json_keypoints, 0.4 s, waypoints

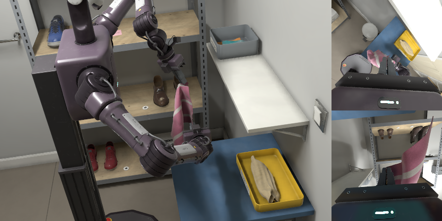R 422 18 182, -2 99 -17, -100 -2 -1, 2. L 398 47 397, 41 -5 -91, 58 -76 30, 2. Base. Camera 240 -1318 1207, 4 82 -57, 99 -12 -9
{"right": {"points": [424.5, -100.2, 202.1, 433.1, 18.3, 182.1, 411.2, 17.9, 182.0]}, "left": {"points": [348.6, 53.4, 506.3, 403.9, 38.7, 400.3, 391.3, 55.2, 393.6]}, "base": [0.0, 0.0, 0.000]}

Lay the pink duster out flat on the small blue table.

{"right": {"points": [390.6, -142.0, 274.4, 395.8, -42.3, 207.1, 374.9, -42.4, 208.4]}, "left": {"points": [345.0, 77.7, 498.2, 378.6, 64.1, 383.4, 365.7, 78.9, 379.6]}, "base": [0.1, 0.0, 0.000]}
